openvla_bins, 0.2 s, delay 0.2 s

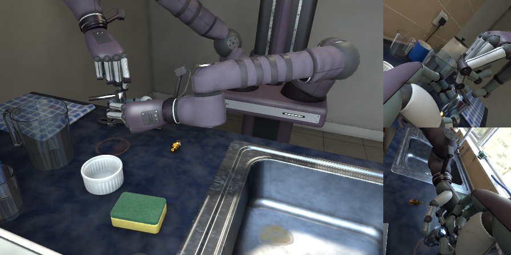R -189 -98 707, 0 86 51, 63 40 -67, 8, tips 16 24 121, 16 60 123, 7 35 79, -9 32 70, -22 32 62. L -184 -64 722, -61 -20 77, 78 -31 54, 24, tips 14 -22 139, 23 -60 141, 6 -61 140, -9 -37 58, -23 -35 52. Camera 433, 1 -86 -50

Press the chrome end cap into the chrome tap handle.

128 128 128 128 128 128 0 128 128 128 128 126 128 128 128 128 128 128 128 128 128 128 128 128 128 128 128 128 20 128 128 128 128 128 128 128 128 128 128 128 128 128 128 128
